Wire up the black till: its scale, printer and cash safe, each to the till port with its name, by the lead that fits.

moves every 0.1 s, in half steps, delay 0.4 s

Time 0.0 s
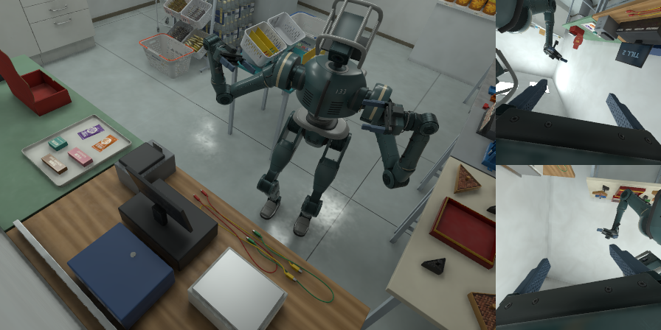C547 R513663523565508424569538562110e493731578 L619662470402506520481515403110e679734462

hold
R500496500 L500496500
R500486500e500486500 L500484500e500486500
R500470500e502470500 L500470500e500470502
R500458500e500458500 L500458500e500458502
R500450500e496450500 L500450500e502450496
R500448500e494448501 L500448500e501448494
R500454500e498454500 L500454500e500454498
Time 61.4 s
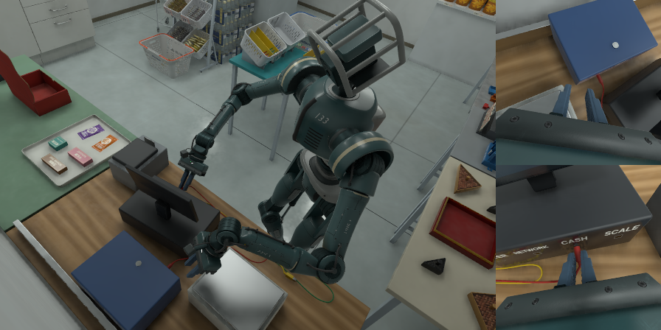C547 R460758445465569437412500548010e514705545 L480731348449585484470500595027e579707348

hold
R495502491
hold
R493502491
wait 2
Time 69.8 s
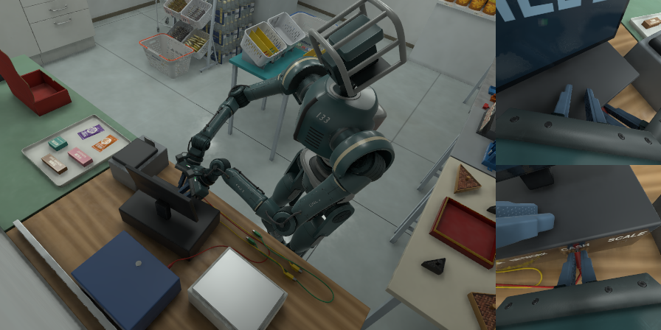C547 R458759442469576443412500548011e510704538 L458747424430568479472500596024e555719390

hold
R484492466
hold
hold
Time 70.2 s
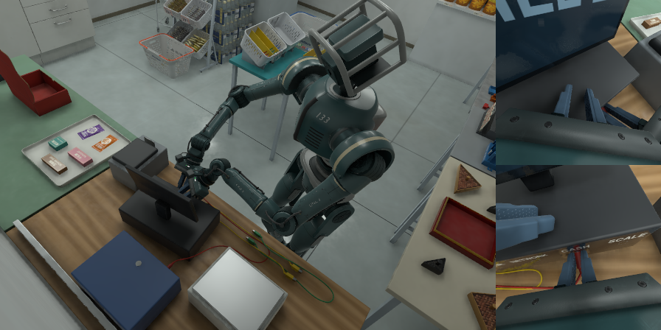C547 R458759442468574441412500548010e510705538 L458747424430568479472500596024e555719390

R489492475
R492492483
R494492485
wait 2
R497494490
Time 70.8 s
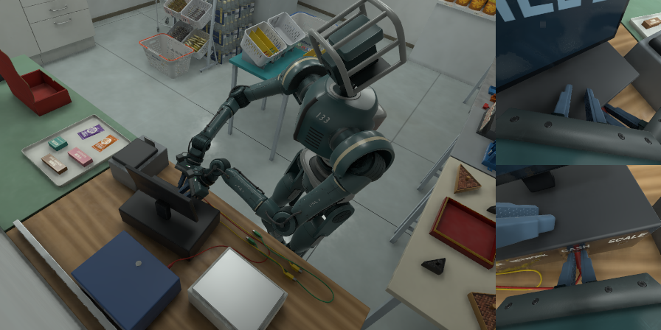C547 R458759442467573440412500547010e511705539 L458747424430568479472500596024e555719390

R500494496
R502494498
L503528496
R502494498496500500500
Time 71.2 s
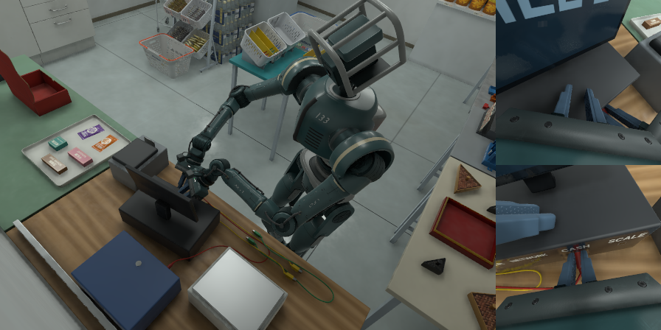C547 R458759442467572439412500547010e511706539 L458747424430568479471500596024e555719390

L506528497
hold
L506526497
R500494496 L505516495
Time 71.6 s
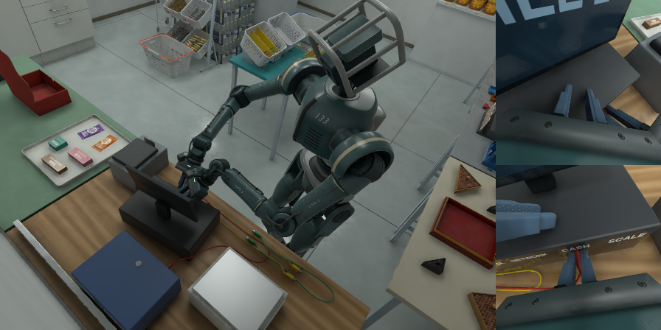C547 R458759442466571438412499547010e512706540 L457747423430568479471500596024e555719390

R500494496498498500516 L507502495
L516480496503504494500
R500494498 L532456496501508494500
R502486502 L562454494501514490500
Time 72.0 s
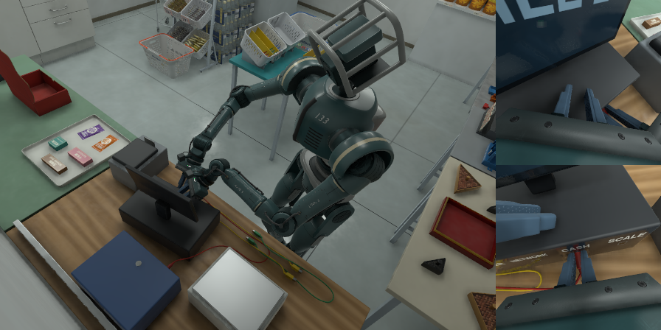C547 R458759442466570438412500548010e512706540 L458747424430569479472500596024e555719390

R505474505 L590468493501522488500
R513452508504498498500 L606476493500526486500e549510436
R525432503509496495500 L612480492502528486500e549504436
R533422486517494492500 L610486493502528484500
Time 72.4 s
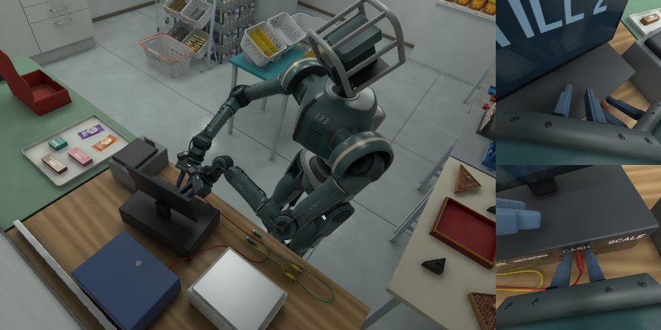C547 R458758442466570437412500547026e512706541 L463741423433572483475500597024e556719387

R539422473523492489500 L608488491500528484500
R536434467523492489500 L590492493500524486500
R529450472519492490500 L570496493501520488500
R518470484513494492500 L544498497501514492500
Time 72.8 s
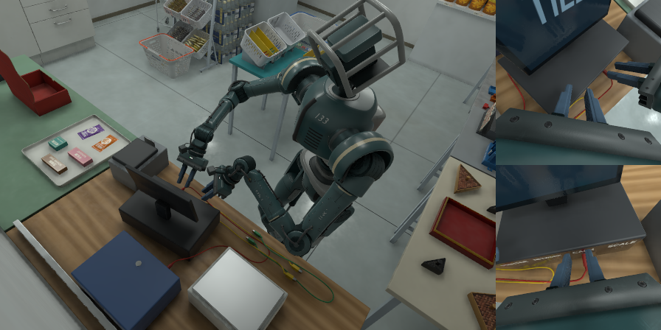C547 R462746442469574440411500545026e510702544 L486735422438579496495501600024e566721375

R509488493 L522500499499506494500
L508500501500502496500
R500500500
hold
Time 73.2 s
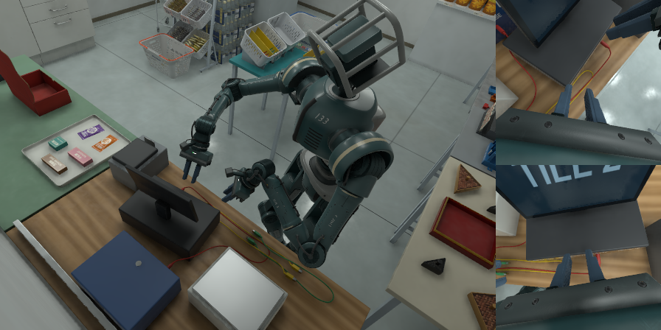C547 R469732436478584450408500540026e503695536 L503733420446584506512500599024e575721365

L500502498
hold
B500497504
B499492511
B497487519
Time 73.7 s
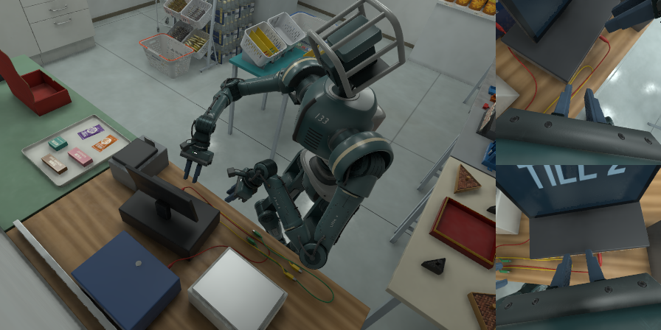C547 R470732436479585451408500539026e502694534 L505733420448585507513500599024e576721364

B496482526
B496477533
B496472539
B496469543
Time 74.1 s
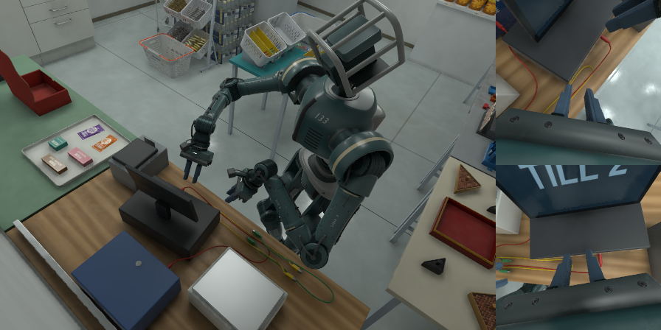C547 R470732435480585451407500538026e501694534 L505734420448585507512500599024e577721365

B495466547
B495465550
B494464552
B494463552
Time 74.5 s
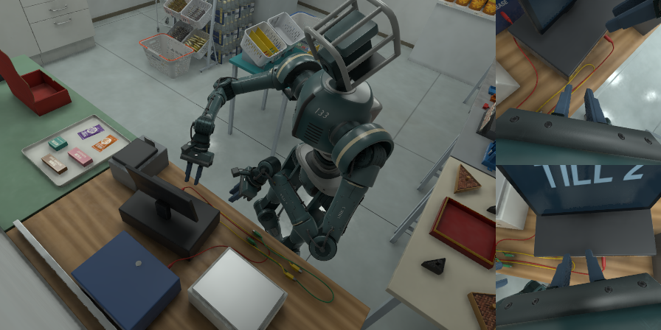C547 R472732433485585449404500529026e493694534 L508734421447585502503500600024e585721373

B495464550
B495465549
B495468546
L500500500 B496471541
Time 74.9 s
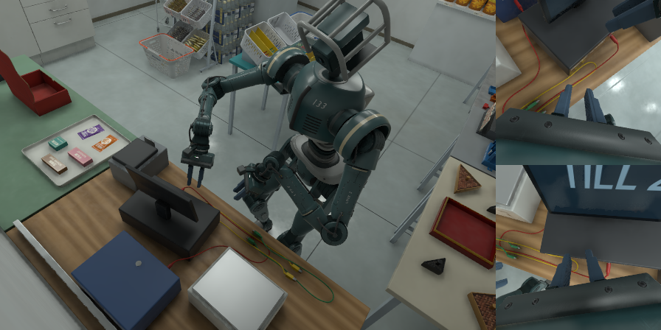C547 R475732429493585447401500514026e481694533 L513734424448585494488500599024e596721388

B496475535
B497479530
B497484523
B498489516
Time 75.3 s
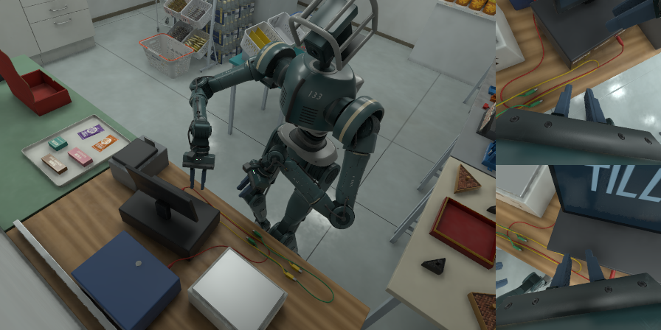C547 R478732427501585447400500499026e469694530 L517734427449585486473500596024e605721404

B499495508
hold
hold
hold
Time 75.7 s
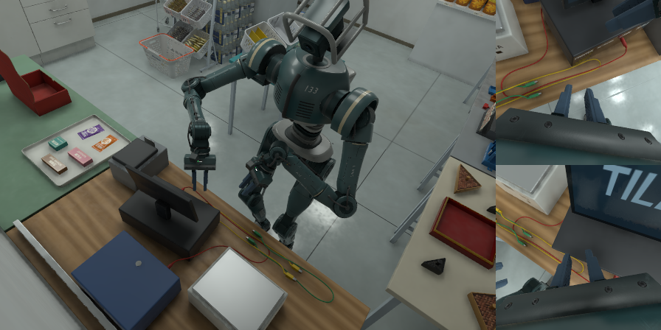C547 R481732425506585447401500490026e462694527 L519733429451585481464500593024e608721414

hold
R517508494500492500500 L510500483500496500510
R538516485498484500500 L524498463500492500500
R567528474498472500500 L540498435500486500500
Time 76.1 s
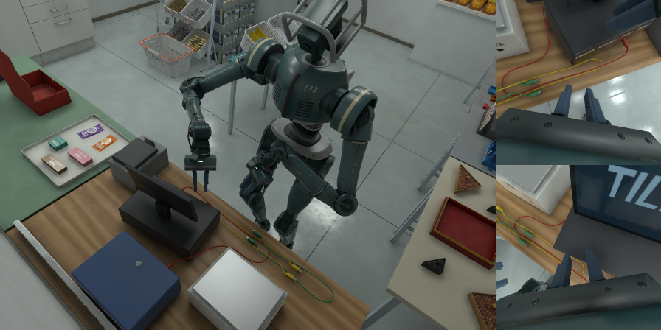C547 R481732425506585447401500488026e461694526 L519734429451585480463500593024e609721415

R589538467498462500500 L554498413500480500500
R598544464498458500500 L561496404500476500500
R601546466498458498500 L562496400500476500500
R599548468498458498500 L561498402500478500500
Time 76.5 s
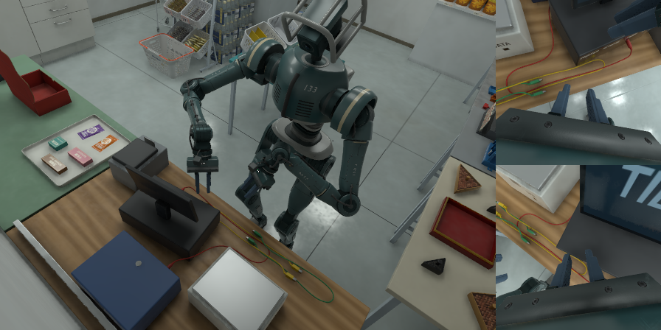C547 R485733424509584447402500483026e462695525 L522733425451585479460500592034e612720414

R597550468498458498500 L561498402500478498500
R593550469498458498500 L561496404500476498500
R589548471500460498500 L559496408498478500500
R576542477500468500500 L549498421498482500500
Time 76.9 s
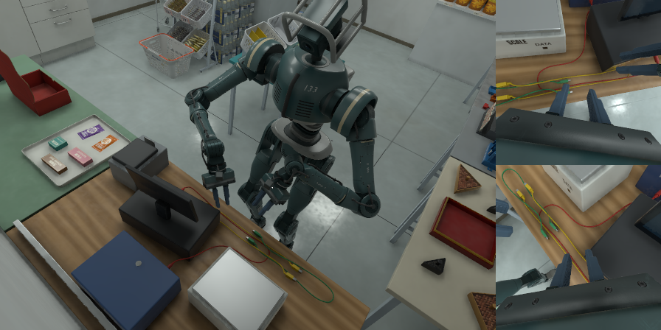C547 R505742416525583451411500454026e468700514 L535732405455585472446500584034e628714410

R558532483498476500500 L537498439500486500500
R533518490498484498500 L522498463500492500500
R516508496500492498500 L512498482500496500500
hold
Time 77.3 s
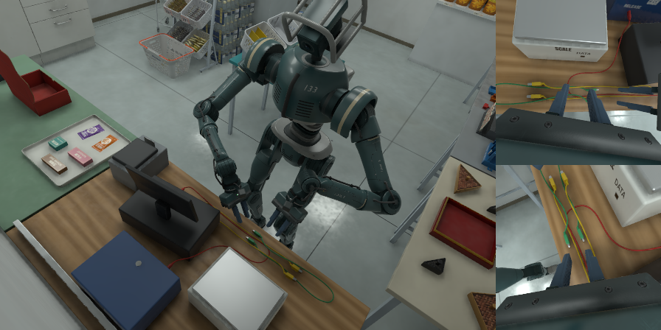C547 R526753410540582460429500429026e479704502 L548732385461585464433500574034e642706408

R500502500
L500502500
hold
L500500500
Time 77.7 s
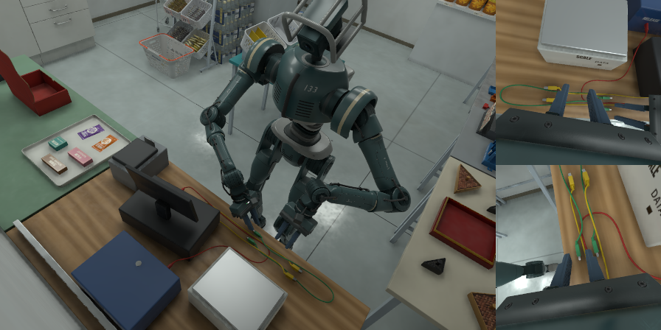C547 R535758407546582465439500421026e485706497 L554731376463585462428500569034e646702408

hold
R502498500 L500498502
L500498502
hold
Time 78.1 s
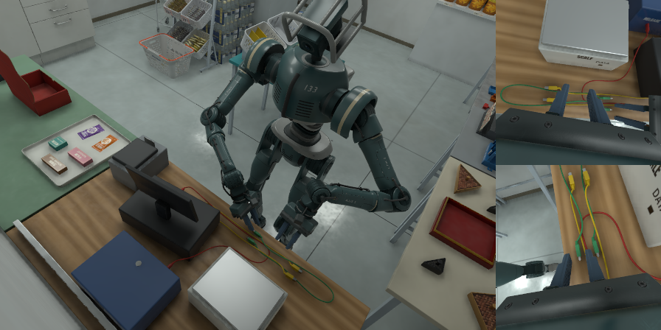C547 R535758407546582465439500421026e485706497 L554731376463585462427500569034e646702408

hold
R504510498500502502500
R506522497500504502500
R508534497500504500500
R506540499500504500500e512510499
R502532500
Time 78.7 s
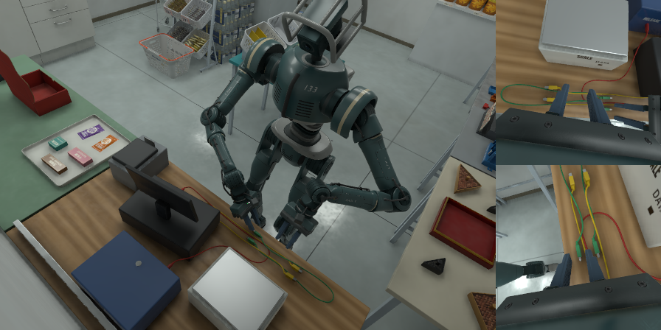C547 R535758407546582465439500421026e485706497 L554731376463585462427500569034e646702408

R498516500
R500506500
hold
hold
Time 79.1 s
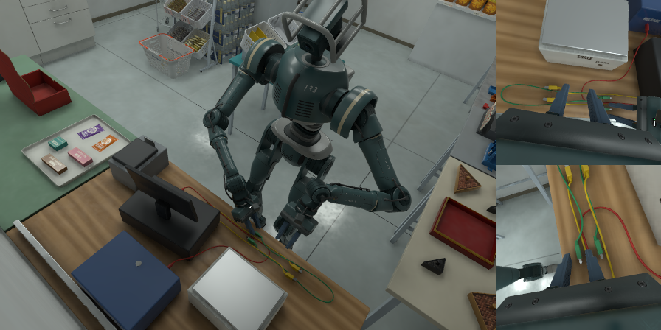C547 R537765407544582464437500423026e488708496 L554731376463585462427500569034e646702408

hold
R496500502500498500500
R495498505500496498473
hold
R498500500500498500500
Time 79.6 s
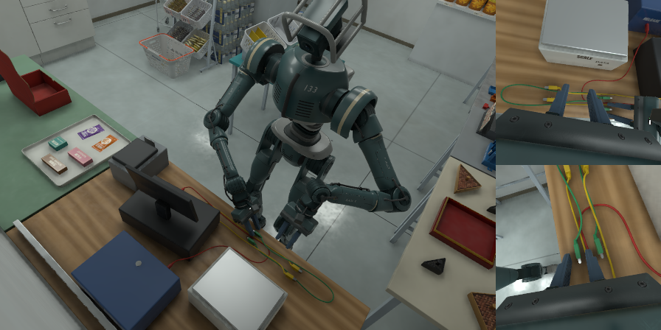C547 R536767407544582464437500423026e488708496 L554731376463585462427500569034e646702408

hold
hold
hold
R500500500
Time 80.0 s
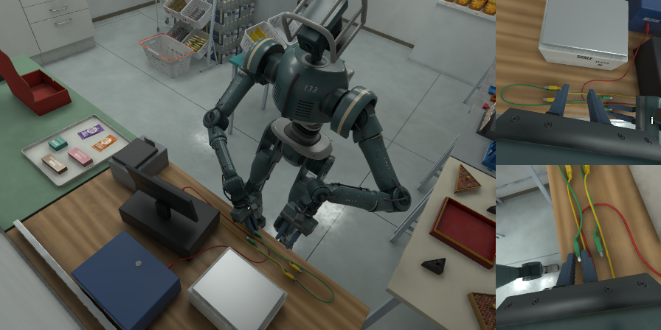C547 R536766407545582464438500422009e488708497 L554731376463585462427500569034e646702408

R500488500
R498472500498500502500
R491452495491496505500
R485436490479492509500 L498498500
R472430485466486516500 L490492501502508504500
R461430479456480521500 L480486504509518507500
